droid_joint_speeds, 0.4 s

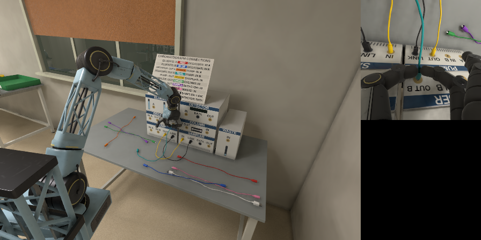R joints 0 33 -36 97 45 50 -140, 754 -270 161, 33 10 -94, 12 98 14, 3, tips 0 -18 159, 30 94 177, 0 9 163, -30 94 177. Torso joints 395. Base. Camera -340 -492 774, 88 13 -45, 16 -99 4

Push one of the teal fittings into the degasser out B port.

[0.00, 0.03, 0.01, -0.04, 0.00, 0.01, 0.03, 1.00, 0.000, -0.001, 0.001, 0.000, 0.000, 0.000, 0.000, 0.000, 0.000, 0.000, 0.000, 0.000, 0.000, 0.000, 0.000, 0.000]
